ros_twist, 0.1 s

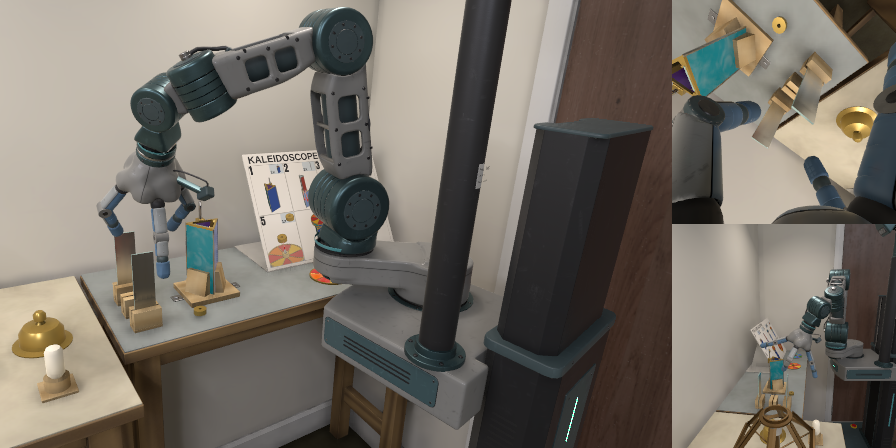R 447 358 203, 45 -7 -89, 21 98 3, 74, tips 0 -46 158, 124 0 138, 0 47 158, -124 0 138. Base. Camera -386 740 518, 65 -69 -32, -71 -70 7

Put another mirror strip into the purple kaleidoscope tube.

twist: {linear: {x: -0.013, y: 0.016, z: -0.088}, angular: {x: -0.08, y: -0.05, z: 0.10}}
gripper: {position: 0.074}
thumb: {thumb_x: 0.000, thumb_y: 0.000, thumb_z: 0.000}
index: {index_x: 0.000, index_y: 0.000, index_z: 0.000}
middle: {middle_x: 0.000, middle_y: 0.000, middle_z: 0.000}
ring: {ring_x: 0.000, ring_y: 0.000, ring_z: 0.000}
cmd_vel: {linear: {x: 0.000, y: 0.000}, angular: {z: 0.00}}
